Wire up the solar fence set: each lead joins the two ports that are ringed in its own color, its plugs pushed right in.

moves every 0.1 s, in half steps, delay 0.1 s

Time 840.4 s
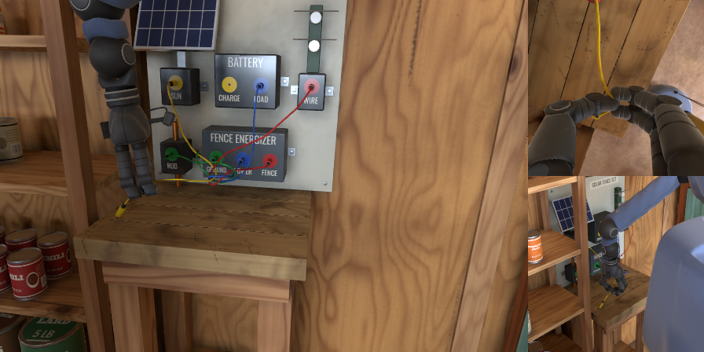C517 R438564419514599502518499402000t500494656i515501659m485503658e508423376

R530536500501504496500
R534534501501502496500
R531530501501502496500e510518498
R528524501501502496500e507510498
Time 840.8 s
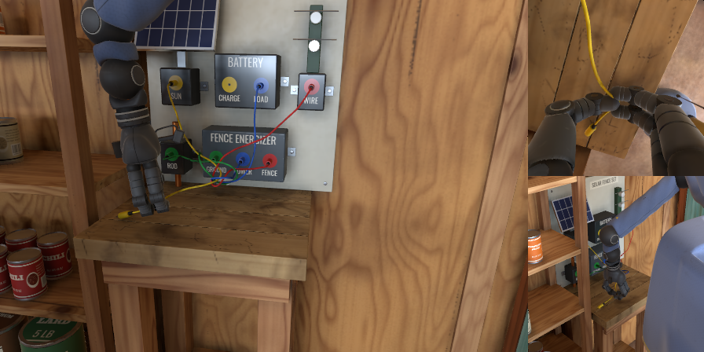C517 R445573419517598502516499401000t500494656i515501659m485503658e510428376

R520514502e504506498
R511506499501502499500e504510498
hold
R500498500
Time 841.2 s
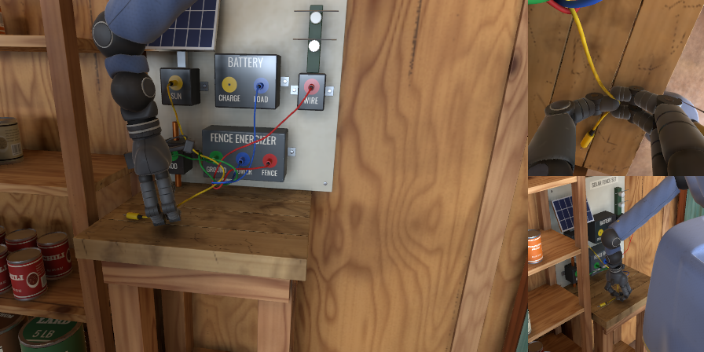C517 R449576419519598503514500401000t500494656i515501659m485503658e511429375

hold
hold
hold
Rt500507495i500496496m500495496
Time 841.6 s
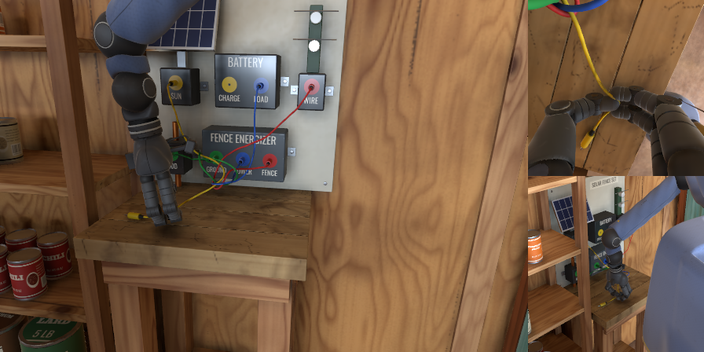C517 R449576419519598503514500401000t500494656i515501659m485503658e511429375

Rt500493500i500510500m500509500
Rt500484503i500520502m500517502
Rt500481504i500520502m500519503
Rt500485503i500518502m500517502
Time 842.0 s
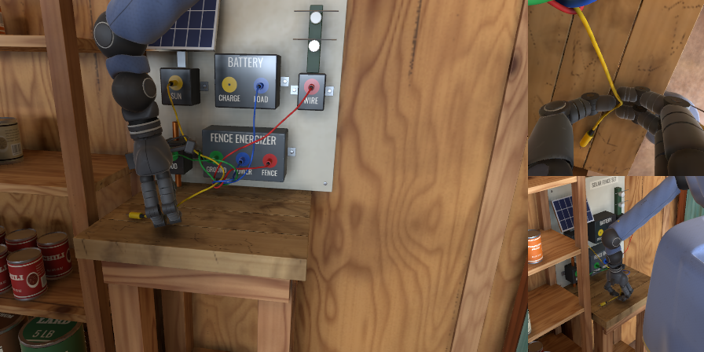C517 R449576419519598503514500401014t500481658i515516660m485517660e511429375

Rt500495500i500510500
Ri500502500m500502500
R497496500t500502500i500498500m500498500
R496480499i500497500m500497500
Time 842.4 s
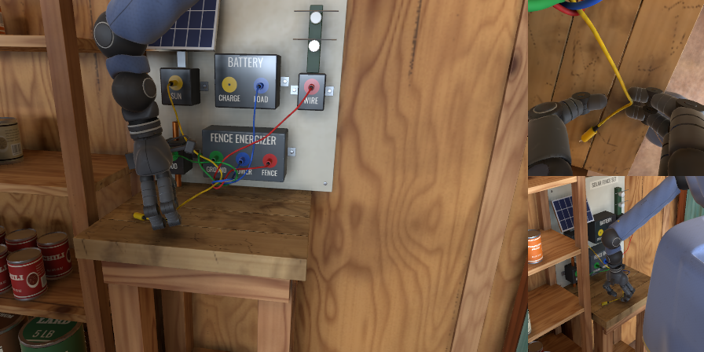C517 R449576419519598503514500401026t500476659i515524660m485524660e511429375

R494464500499502501500t500501500m500498500
R483458506496512510500
R469466510495522520500m500499500
R461478516494526524500
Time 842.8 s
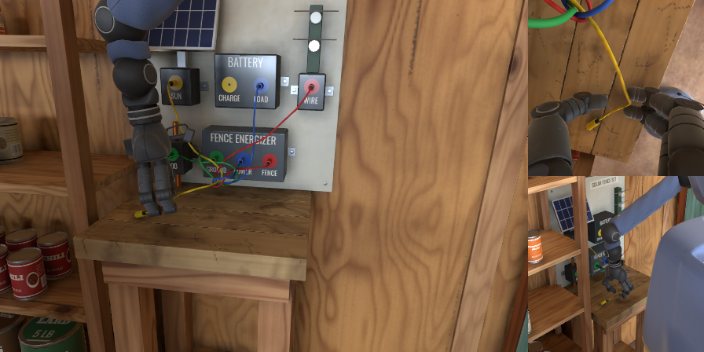C517 R446569421512599499506499400023t500477659i515522660m485523660e515426372

R454490521496526526500
R450498519496526526500
R450502517498526526500
R453502516498526526500
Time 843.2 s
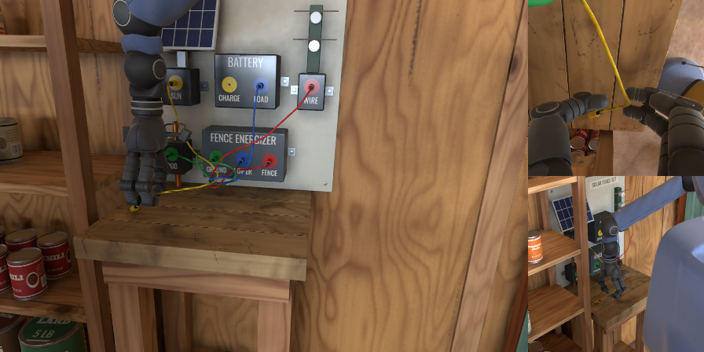C517 R436568425493600496487495401023t500477659i515522660m485522660e521434370

R458502516500524524500e529544483
R469504513502518518500
R482506505503512511500
R492502500
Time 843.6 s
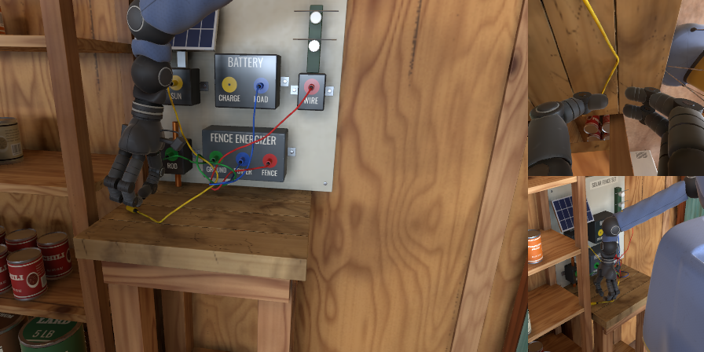C517 R429569427479598498474492404023t500477659i515522660m485522660e525441367

hold
R497498500
hold
R497498500499502501500
R495486506499512501500
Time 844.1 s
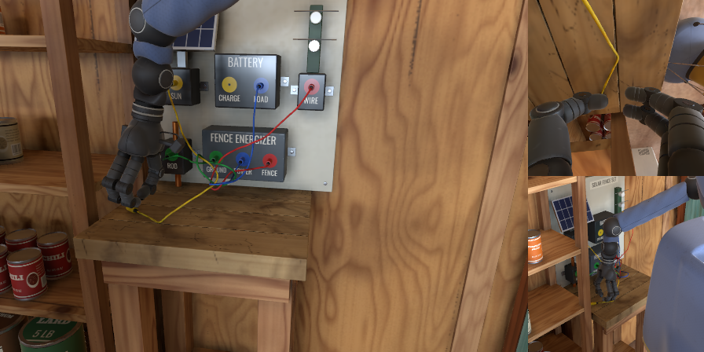C517 R429569428479598498473492404023t500477659i515522660m485522660e526442367

R489476515500526500500
R480480536501542499500
R473494551501552499500
R478512539500546500500
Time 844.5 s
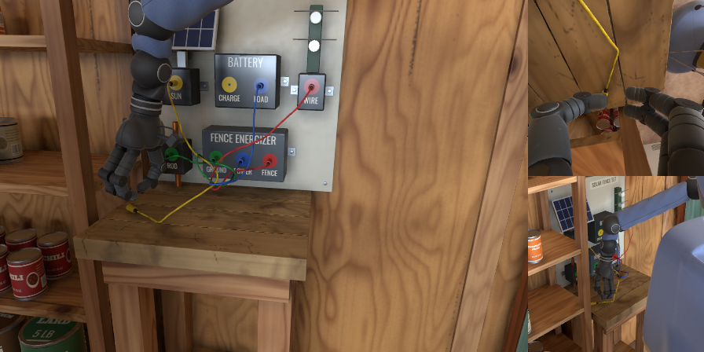C517 R426566433478598503452492413023t500477659i515522660m485522660e524444368

R489520517500530500500
R497514500503514500500
R500502497503504500500
hold
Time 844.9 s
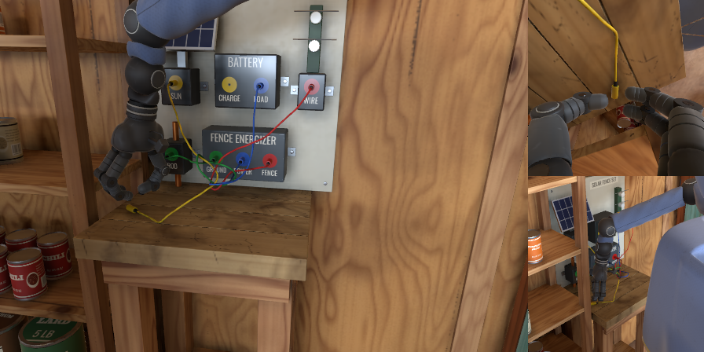C517 R424569437479598507436492424023t500477659i515522660m485522660e524448369

R497498500
R496500499
R496508499
R496516499e493506505
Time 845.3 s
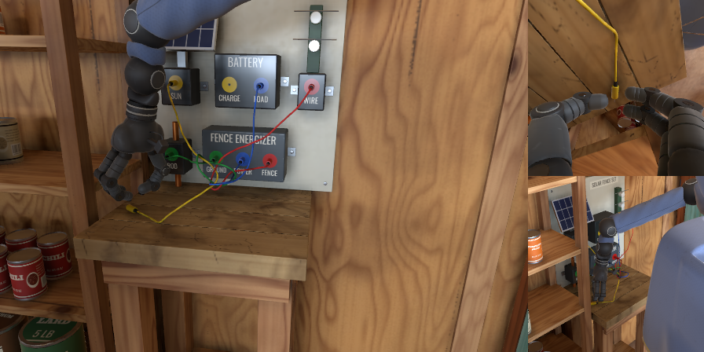C517 R424569437479598507436492424023t500477659i515522660m485522660e523449369

R494528500e495516506
R494534500
R496534499
R497526500
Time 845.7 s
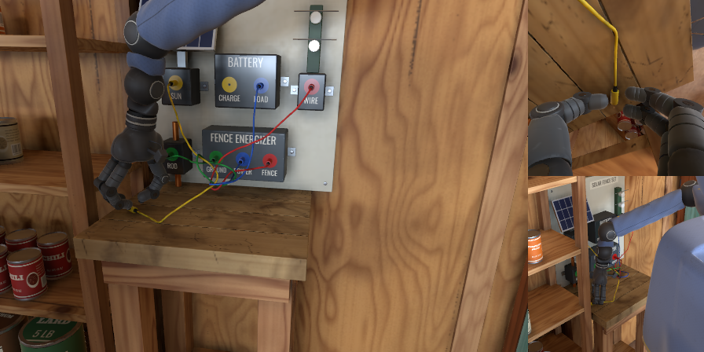C517 R423576437479598507436492423023t500477659i515522660m485522660e522453370

R499516499
R497510497
hold
hold
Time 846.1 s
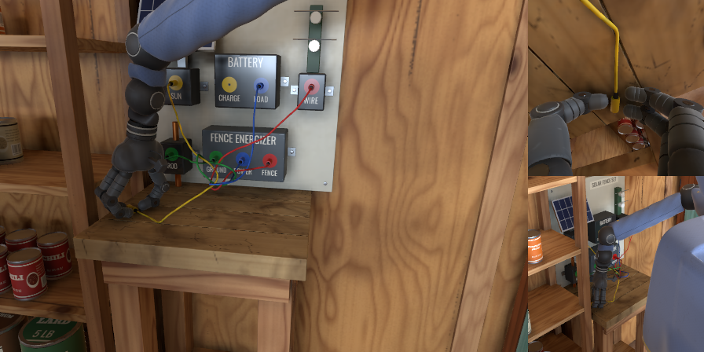C517 R423579437479598507436492424023t500477658i515522659m485522660e522454370

hold
Rt500504500i500496501m500495500
R500502497500498500500
Rt500504500m500495500
Rt500503500i500496501m500495500
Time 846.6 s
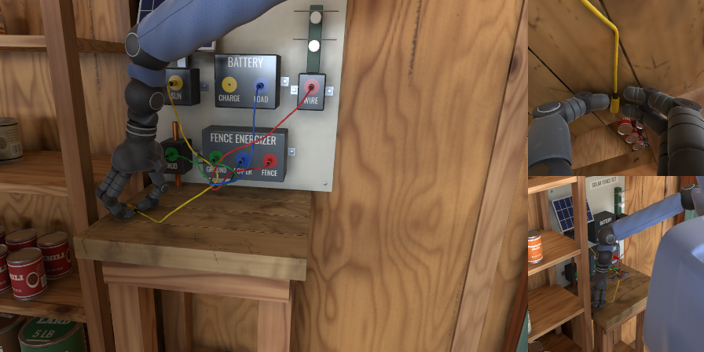C517 R424579437479598507436492423016t500480658i515519659m485518660e522454370

Rt500503500m500495500
Rt500503500i500496501m500495500
Rt500503500i500497501m500495500
Rt500499500i500497501m500500499
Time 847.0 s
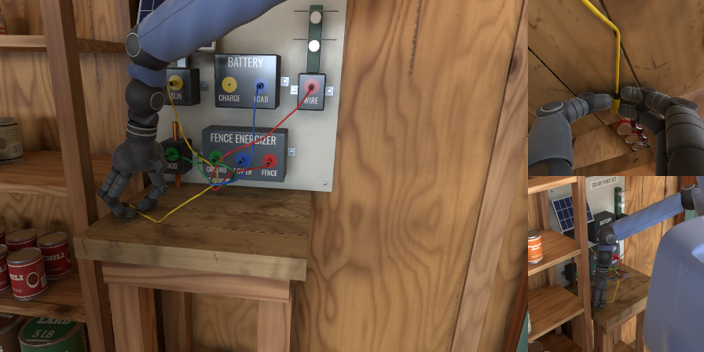C517 R424579437479598507436492423008t500483658i515515659m485513660e522454370

Rt500498500i500497501m500501499
Ri500497501
Ri500497501
Ri500497501
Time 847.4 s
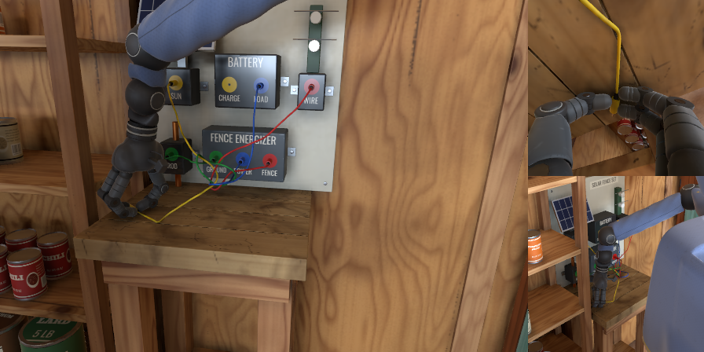C517 R424579437479598507436492423008t500482658i515512659m485514660e522454370

Rt500501500i500502501
Rt500508497i500497499m500495498
Rt500514493i500492496m500490495
Rt500518489i500487493m500486492
